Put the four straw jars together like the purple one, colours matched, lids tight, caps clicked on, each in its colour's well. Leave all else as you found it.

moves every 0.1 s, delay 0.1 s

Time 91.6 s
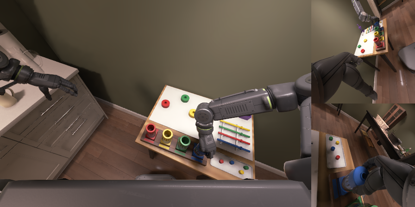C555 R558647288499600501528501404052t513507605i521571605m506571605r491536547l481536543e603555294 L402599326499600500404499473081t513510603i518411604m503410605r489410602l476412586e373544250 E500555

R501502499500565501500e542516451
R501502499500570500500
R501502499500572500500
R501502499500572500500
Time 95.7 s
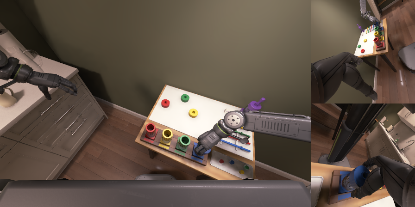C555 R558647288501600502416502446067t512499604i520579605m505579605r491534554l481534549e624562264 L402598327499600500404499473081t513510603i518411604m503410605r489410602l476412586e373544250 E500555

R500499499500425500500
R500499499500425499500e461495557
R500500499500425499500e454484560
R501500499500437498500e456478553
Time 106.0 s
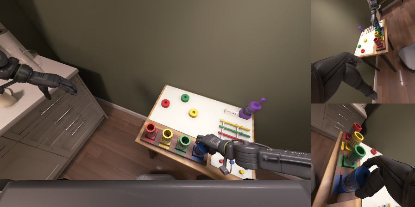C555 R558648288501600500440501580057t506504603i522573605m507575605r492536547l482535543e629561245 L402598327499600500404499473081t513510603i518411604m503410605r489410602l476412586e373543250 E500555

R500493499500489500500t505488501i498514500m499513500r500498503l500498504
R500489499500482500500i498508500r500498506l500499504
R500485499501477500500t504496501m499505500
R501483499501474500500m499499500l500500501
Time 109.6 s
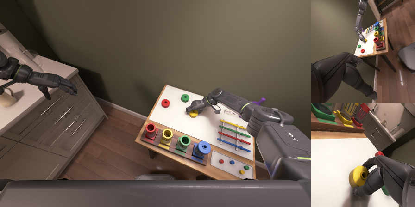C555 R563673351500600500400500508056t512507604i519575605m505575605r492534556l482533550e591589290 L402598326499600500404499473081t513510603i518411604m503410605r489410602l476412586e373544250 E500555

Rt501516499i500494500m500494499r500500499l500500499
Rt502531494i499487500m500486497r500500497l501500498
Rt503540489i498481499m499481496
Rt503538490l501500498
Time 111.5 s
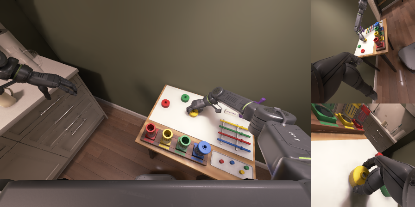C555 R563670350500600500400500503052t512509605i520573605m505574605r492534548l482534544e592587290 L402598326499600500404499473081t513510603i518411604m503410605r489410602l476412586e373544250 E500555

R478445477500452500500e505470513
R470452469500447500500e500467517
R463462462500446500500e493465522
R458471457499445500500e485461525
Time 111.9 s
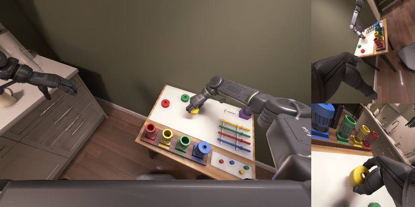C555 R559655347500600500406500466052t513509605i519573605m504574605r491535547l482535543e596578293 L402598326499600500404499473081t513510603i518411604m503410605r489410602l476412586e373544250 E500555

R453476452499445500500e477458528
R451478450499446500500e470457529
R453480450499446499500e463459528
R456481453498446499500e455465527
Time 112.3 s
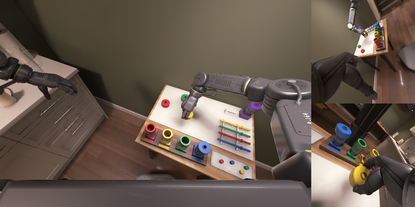C555 R543645332500600501446501416052t513509605i519574605m504574605r491535547l482535543e591565301 L402598326499600500404499473081t513510603i518411604m503410605r489410602l476412586e373544250 E500555

R463484459499445499500e449467525
R468487465499445500500t502538489m501479496r500501499e445469522
R474489471499445500500e443470518 Le501497502
R477490475499446499500e446474513
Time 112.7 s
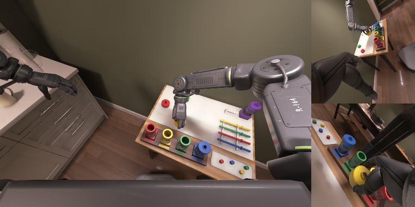C555 R531640319500600501501501400052t513509605i519573605m505574605r491535547l482535543e578555308 L402598326499600500404499473081t513510603i518411604m503410605r489410602l476412586e373544250 E500555

R480491478499446499500e451482509
R481491479499446499500e453486506
R482492480500446500500e456484503
R482492481500446500500e455484501
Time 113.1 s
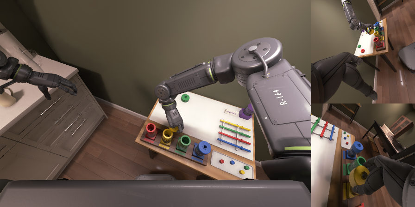C555 R524638313500600501550501413052t512509605i520573605m506574605r491536547l482535543e562547312 L403598326499600500404499473081t513510603i518411604m503410605r489410602l476412586e373543250 E500555

R483494481500446500500e457484499
R484497482500447499500e459487497 Le500502502
R488503486500451499500
R492508490500457500500
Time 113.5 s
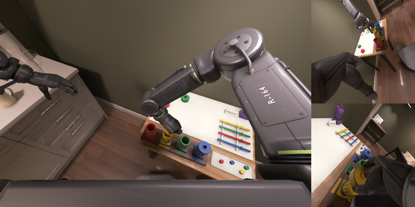C555 R518636306500600501593500462052t512509605i520573605m506574605r491536547l482535543e549542312 L403598326499600500404499473081t513510603i518411604m503410605r489410602l476412586e373543250 E500555

R496507494500470500500
hold
hold
hold
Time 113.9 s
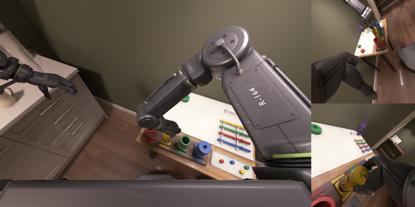C555 R516638304500600501600500499052t512509605i520573605m506574605r491536547l482535543e542542311 L403598326499600500404499473081t513510603i518411604m503410605r489410602l476412586e373544250 E500555

R501500499
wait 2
R500502499499500501500
R500504500498500501500
R500506500
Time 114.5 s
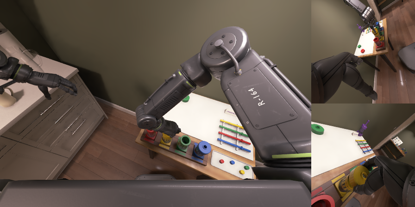C555 R516638304500600501600500501052t512509605i520573605m506574605r491536547l482535543e542542311 L403598326499600500404499473081t513510603i518411604m503410605r489410602l476412586e373544250 E500555

R500507500e501509501
R500509499e501511501
R500510499e501513501
R501510499
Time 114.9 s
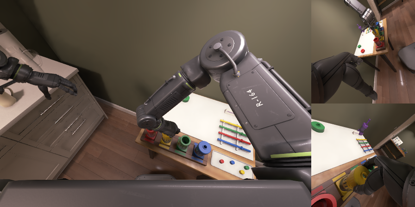C555 R515640304500600499600500501052t512509605i520573605m506574605r491536547l482535543e542544311 L403598326499600500404499473081t513510603i518411604m503410605r489410602l476412586e373544250 E500555

R501510498
R501512498
R501512498
R501510499
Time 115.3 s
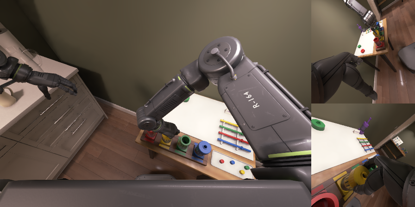C555 R515643304500600499600500501052t512509605i520573605m506574605r491536547l482535543e542547311 L403597326499600500404499473081t513510603i518411604m503410605r489410602l476412586e373544250 E500555

hold
hold
hold
R502501499500510501500
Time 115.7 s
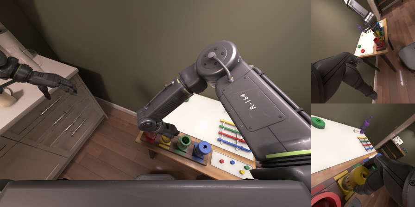C555 R515646304500600499600500501052t512509605i520573605m506574605r491536547l482535543e542549312 L403597326499600500404499473081t513510603i518411604m503410605r489410602l476412586e373544250 E500555

R502501499500521501500
R502501500500541501500
R502501500500557500500e525516502
R502502500500569500500
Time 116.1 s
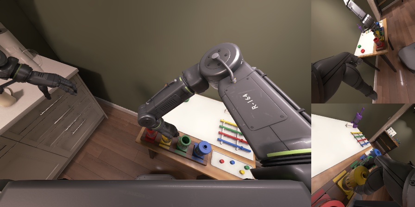C555 R515646304499600500599501483052t512509605i520573605m506574605r491536547l482535543e545551312 L403597326499600500404499473081t513510603i518411604m503410605r489410602l476412586e373544250 E500555

R502502499500574500500e538515500
R502502499500576501500
R502502499500577501500e549510496
R502502500500577501500
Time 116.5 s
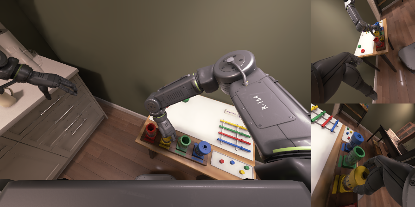C555 R516646304499600501561501421052t512509605i520573605m506574605r491536547l482535543e555556312 L403598326499600500404499473081t513510603i518411604m503410605r489410602l476412586e373544250 E500555

R503502499500577501500
R502502499500577501500t505538488i498480498
R503502499500577501500
R502502499499578501500
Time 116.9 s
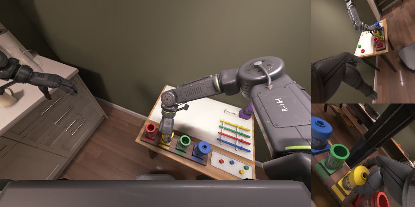C555 R516647305500600502475502403052t512509605i520573605m506574605r491536547l482535543e573558310 L403598326499600500404499473081t513510603i518411604m503410605r489410602l476412586e373544250 E500555

R503502499499576501500e557503474
R502502498500567501500e548505475
R502502498500557501500e535503480
R502502499500549501500
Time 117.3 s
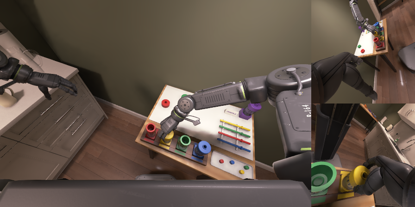C555 R516647305501600502414502448052t512509604i520573605m506574605r491536547l482535543e590559303 L402598326499600500404499473081t513510603i518411604m503410605r489410602l476412586e373544250 E500555

R501502498500544501500e512493493
R500502496499542501500e522515482
R500502496500541501500e532540468
R501502497500543501500
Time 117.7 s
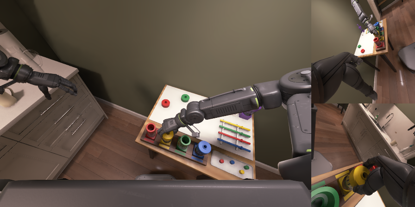C555 R516647304502600500400502493052t513509604i520573605m506573605r491536547l482535543e597558299 L403598327499600500404499473081t513510603i518411604m503410605r489410602l476412586e373544250 E500555

R502503499501551500500
R502503500501562500500
R502503500501571500500e502566460
R502503501502576500500e486560473
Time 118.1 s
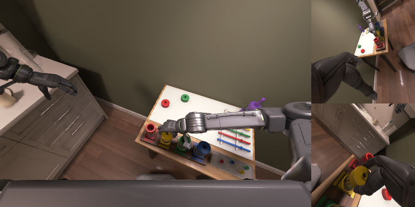C555 R515647303502600499411502545052t511509604i520573605m506574605r491536547l482535543e605575286 L402598326499600500404499473081t513510603i518411604m503410605r489410602l476412586e373544250 E500555

R501502501502562501500
R501502500502541501500t507538488
hold
hold
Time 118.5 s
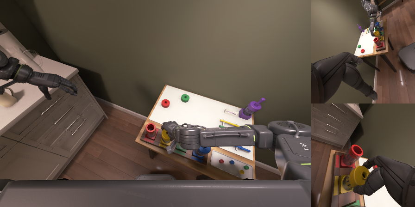C555 R516647304501600500453500588052t513509604i520573605m506573605r491536547l482535543e602590280 L402598327499600500404499473081t513510603i518411604m503410605r489410602l476412586e373544250 E500555

hold
hold
Rt504535491i498482498m499482497
R501502499500499500500t501517498i499492500m500492499
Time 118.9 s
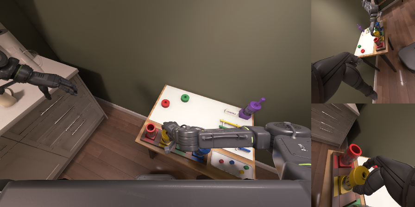C555 R515647304501600500456500590052t514509604i520573605m506573605r491536547l482535543e601592279 L402598327499600500404499473081t513510603i518411604m503410605r489410602l476412586e373544250 E500555

R501502499500498500500t500499500i500501500m501500500
R501502499500497500500m501501500
R501502500500495500500t500499500i500502500m501502500
R500501500500490500500t500499500i500502500m500502500
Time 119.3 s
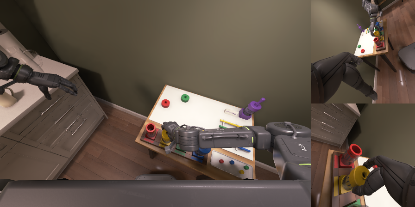C555 R516647304501600500454500589056t514506604i520575605m506575605r491536547l482535543e601592279 L402598327499600500404499473081t513510603i518411604m503410605r489410602l476412586e373544250 E500555

R500500500500471499500t500497500i500504500m500504500e511477508
R500500499499450499500t499489499i500508500m500508500r500499503l500500502
R501500499499433500500t499491500i500505500m500506500l500499503e511444527
R501498499499428501500t499496500i500502500m499502500r500498506l500498505
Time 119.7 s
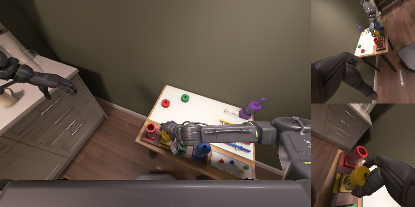C555 R515648304503600500428502569068t513500604i520581605m506581605r491535548l482535544e604587281 L402598327499600500404499473081t513510603i518411604m503410605r489410602l476412586e373544250 E500555

R501496501500437502500i500497500m499498500r500499503l500499503
R501495503500450503500t500503500i500497500m499497500l500500503e476432545
R501496503500460502500r500500502l501500501
R503498503501466501500t500501500r500499502l501500501e461444538
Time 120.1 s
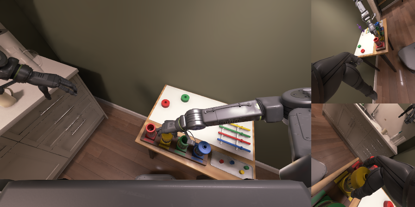C555 R515648303501600500400501509068t513499604i520579605m505580605r491534552l481533548e602568292 L402598326499600500404499473081t513510603i518411604m503410605r489410602l476412586e373544250 E500555

R503499504501464499500r500499502l501500501e475477521
R503499504501455499500r500500502l500500501e488511506
R501498500500444500500l500500501e490529502
R500497497498433502500
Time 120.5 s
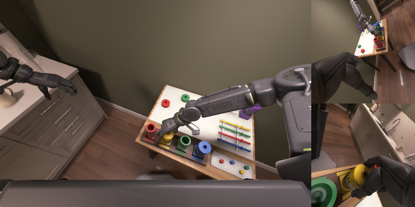C555 R516648305503600502403503476067t513500604i520579605m505579605r492533554l482533549e594557301 L402598326499600500404499473081t513510603i518411604m503410605r489410602l476412586e373544250 E500555

R500497497498426502500e463520516
R499497498498423502500
R499498498499422501500e441502524
R499498498499422500500e434491524
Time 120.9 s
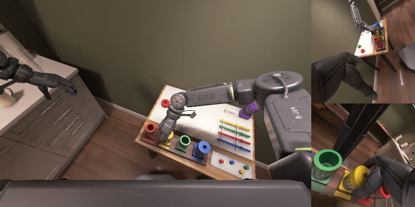C555 R516648304500600502445502417067t513500604i520579605m505579605r492534555l482533550e585565304 L402598326499600500404499473081t513510603i518411604m503410605r489410602l476412586e373544250 E500555

R500499499500421500500e430482522
R501499500500421499500e431481517
R502499500501421499500e434479512
R502499500501421499500e436474507
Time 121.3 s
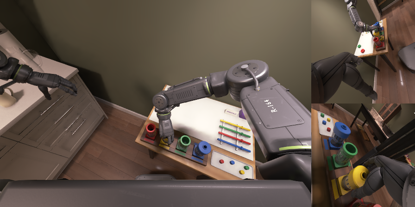C555 R515647304498600501525501403067t513500604i520579605m505579605r492534555l482533550e566562310 L403598326499600500404499473081t513510603i518411604m503410605r489410602l476412586e373544250 E500555

R502499500501421499500e443473503
R502499501501421499500
R502499501501425499500
R502499500501445499500
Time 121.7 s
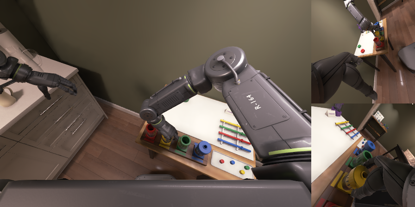C555 R516647304498600499593502464067t513500604i520579605m505579605r492534555l482533550e549553312 L403597326499600500404499473081t513510603i518411604m503410605r489410602l476412586e373544250 E500555

R502499499500468499500
hold
hold
hold
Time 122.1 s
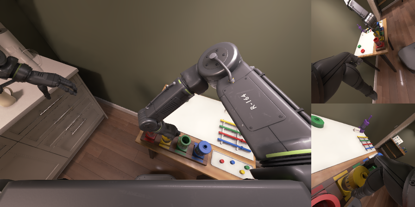C555 R516646304499600499600501500067t513500604i520579605m505579605r492534555l482533550e543550312 L403597326499600500404499473081t513510603i518411604m503410605r489410602l476412586e373544250 E500555

hold
Rt500504500i500497500m500497500
R501500499501501500500t500510500i500491500m500492500
R501500499501502500500t500513500i500488500m500488500
Rt500502500i500498500m500495500
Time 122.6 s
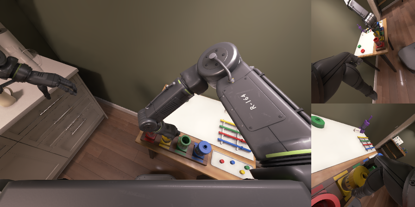C555 R516646304500600499600500501061t513503604i520576605m505576605r492534555l482533550e543550312 L403597326499600500404499473081t513510603i518411604m503410605r489410602l476412586e373544250 E500555

R501499499500503500500t501513500i500495500m500496499
R500500499500507501500t502531495i499487499m500489497r500500498l500500498
R501500499500526501500t504546487i498478497m500481495
R501500499500548501500i498477497m500480495r500500497l501500498e516508501
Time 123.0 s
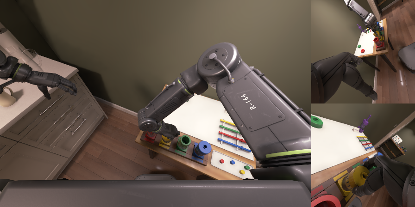C555 R516646304500600499600500497053t513507605i520573605m505573605r492534555l482533549e543551312 L403597326499600500404499473081t513510603i518411604m503410605r489410602l476412586e373544250 E500555

R502500499500566500500t504545485i497474496m500477494l501501498 Le500498501
R501501499500575500500r500500498e531511501
R501501499500579500500t505544484r500500498l500500498
R501501498500580500500t505545484r500500498l500500498e547511498
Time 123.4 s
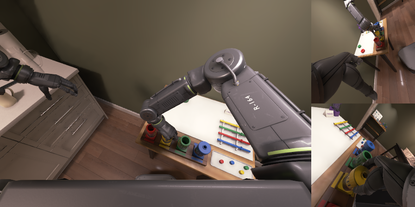C555 R516648304499600500582501443051t512508605i521572605m505572605r492534552l482534547e550555312 L403598326499600500404499473081t513510603i518411604m503410605r489410602l476412586e373544250 E500555

R501501498499580501500t505543486i497476496m500479495r500500498
R502501499499580501500t505541487i497478496m500480495r500500498l500500498
R501502499499580501500t505538489i498479497m500481496r500501498l500501498e569515483
R502502499500581501500t504535491i498481498m501483497
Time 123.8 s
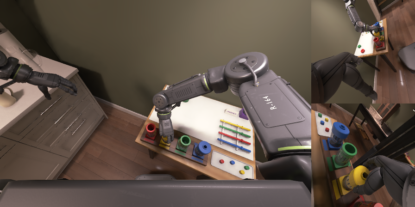C555 R516647304499600501522502402051t512508605i521572605m504572605r492533550l482534545e566557311 L403598326499600500404499473081t513510603i518411604m503410605r489410602l476412586e373544249 E500555

R501502499500581501500t503534492i498482498m501485497r500501499
R502502499500579501500t503532492i498483498r500501499e555502476
R501502498499569501500t503532493m500486497e545500478
R501502499500559501500t503531493r500501499e533500482
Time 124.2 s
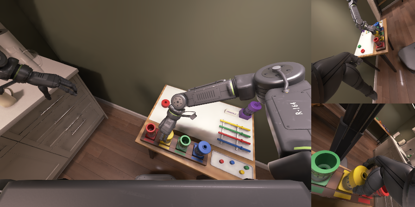C555 R515648304501600502440502420052t513507605i521572605m505572605r492534548l482535543e585559305 L402598326499600500404499473081t513510603i518411604m503410605r489410602l476412586e373544250 E500555

R501502499500550501500t504540489i497479497m500481496e521497488
R501502497500545501500t505544485i497476496m500479495r500501499e520503487
R500502496500544502500t505545485i497475496m500478495e529528474
R500502497500544502500e535547462
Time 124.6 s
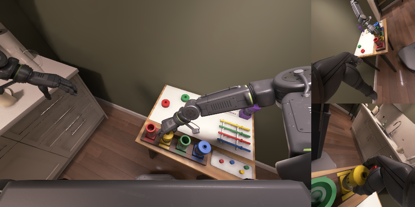C555 R516648305502600501403503478052t513508604i520572605m504572605r492535547l482535543e595558301 L402598327499600500404499473081t513510603i518411604m503410605r489410602l476412586e373544250 E500555

R501502498501546501500t505544485
R501503499502554500500t505543486i498477496m501480495
R502503500502565500500t505540488i498479497m501482496
R502503501502567500500t506538490i498480498m501483497e500560462
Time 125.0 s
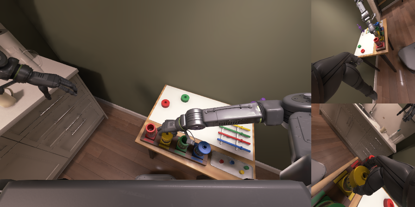C555 R515648303502600499403502525051t511508604i520571605m504572605r492536547l482535543e604573288 L402598326499600500404499473081t513510603i518411604m503410605r489410602l476412586e373544250 E500555

R502503502502562501500t504536491i498482498m501483497
R501502501502549501500t504534492i498482498m501484497
R501502500502537501500t505534492
R501502500501524500500
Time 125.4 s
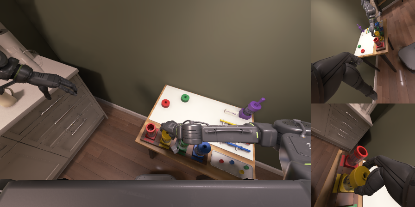C555 R515648304501600499433502575052t509508604i521572605m505573605r492536547l482535543e604589279 L402598327499600500404499473081t513510603i518411604m503410605r489410602l476412586e373544250 E500555

R502502500t512533493i496484498
Rt514531494m498483497
Rt516530494i496485498m497484497
Rt517530494
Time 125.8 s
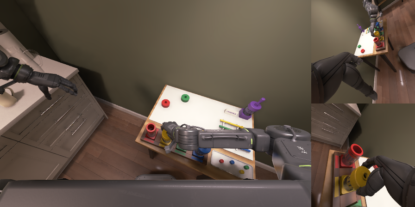C555 R515648304500600500454501589051t503509604i522571605m507573605r492536547l482535543e602594277 L403598327499600500404499473081t513510603i518411604m503410605r489410602l476412586e373544251 E500555

Rt518530494
R502502500501502499500t518537491i496481498m498481496
R502502500501507499500t517539489i495480497
R501502499500512500500t517539488m499480495
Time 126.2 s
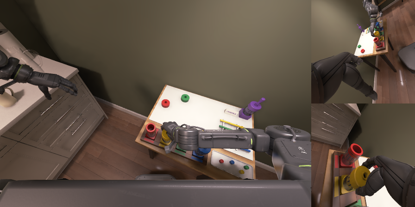C555 R515648304501600500455501589051t506508604i523571605m505573605r492536547l482535543e601594277 L403598327499600500404499473081t513510603i518411604m503410605r489410602l476412586e373544250 E500555

R501502499500513500500t518539489m499481496
hold
Rt520538489
Rt521535491i495482498m498482497
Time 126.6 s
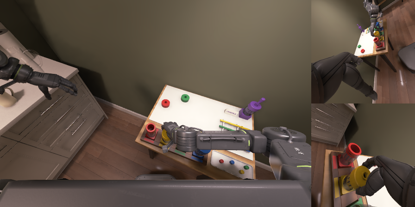C555 R515648304501600499462501593051t505509604i522571605m506573605r492536547l482535543e600596277 L402598327499600500404499473081t513510603i518411604m503410605r489410602l476412586e373544250 E500555

Rt522533492i495483498m498484497
Rt522532492i495484498
Rt517527495i496486499m499487498
Rt508511500i498494500m499494500
R501501499501501500500t499500500i501500500m501500500
Rt500499500i500501500m500501500
R501501499500502500500t500499500i500502500m500502500
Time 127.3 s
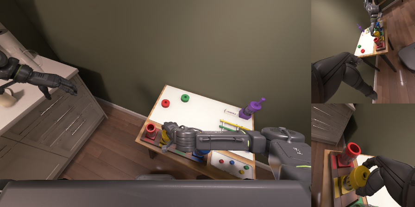C555 R515648304501600499464501593052t505507604i523572605m505573605r492536547l482535543e599596277 L402598327499600500404499473081t513510603i518411604m503410605r489410602l476412586e373544250 E500555

R501500499500501500500t501498500i499502500m500502500
Rt501496500i500504500m500504500
R501491499t504490500i499509500m500509500r500499501l500499503
R500480499t506487500i498513500m500514500r500498505e500493508
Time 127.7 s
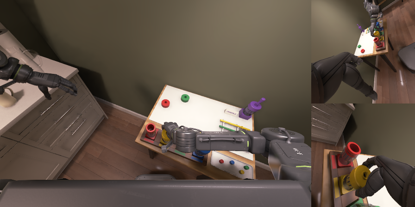C555 R515649304501600499465501594058t505505604i522575605m506576605r492536547l482535543e599597276 L402598326499600500404499473081t513510603i518411604m503410605r489410602l476412586e373544250 E500555

R501467502t506490500i498509500m500510500r500499504l500498505e502484515
R501459506500498500500t504496501i498503500m500504500r500499506e502468528
R502466521500496500500i499498500m500499500l500500502e504461530
R502481539500493500500t501501501m500497500r500500504l501500501e503464526
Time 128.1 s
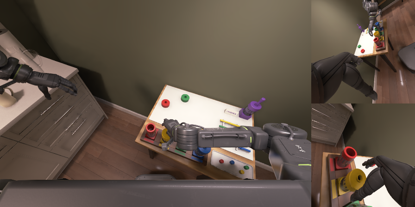C555 R515641305501600500465501594081t511493604i521587605m506588605r492534551l482533548e600593280 L402598326499600500404499473081t513510603i518411604m503410605r489410602l476412586e373544250 E500555

R503501553500492500500t501501500r500500502l501500501e501474518
R504515561500491500500
R504525563501490501500l500500501
R504529564501489501500l500500501
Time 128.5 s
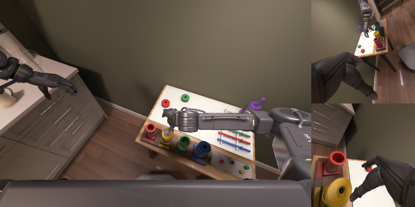C555 R516637316501600499459501591078t512493604i520581607m506585605r492534555l482533549e600583287 L402598326499600500404499473081t513510603i518411604m503410605r489410602l476412586e373544250 E500555

R504532564501489501500
R504532565501489501500e478496519
R504533565501489501500e472496522
R504533565501489501500e466495525
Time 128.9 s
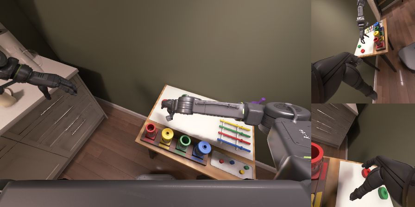C555 R516648338501600499447502585076t513494605i520581607m506585605r492534555l482533550e596582291 L402598326499600500404499473081t513510603i518411604m503410605r489410602l476412586e373544250 E500555

R504533564501490501500
R504531562501492501500
R503526555502494501500
R503520544
